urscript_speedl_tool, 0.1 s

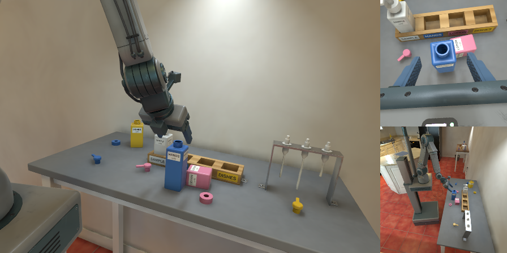R -30 189 595, 25 72 64, 93 0 -37, 78. Base. Camera 367, 2 26 97, 100 -8 0

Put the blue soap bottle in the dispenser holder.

speedl(in_tool([-0.014, -0.013, 0.094, 0.10, 0.02, -0.12]), a=5)
rq_move(74)
set_base([0.000, 0.000, 0.00])
